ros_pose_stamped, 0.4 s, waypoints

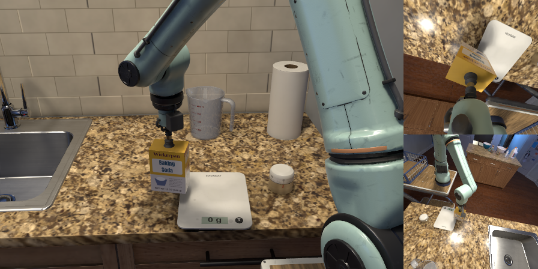R 536 -475 170, 1 0 -100, -86 -52 -1, 0. Camera 495 257 588, -4 -88 -47, -100 5 0
pose: {position: {x: 0.5359, y: -0.4752, z: 0.1698}, orientation: {x: -0.870, y: 0.492, z: -0.002, w: 0.002}}
gripper: {position: 0.0000}

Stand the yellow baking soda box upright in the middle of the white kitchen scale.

pose: {position: {x: 0.4493, y: -0.4921, z: 0.1679}, orientation: {x: -0.822, y: 0.570, z: 0.001, w: 0.001}}
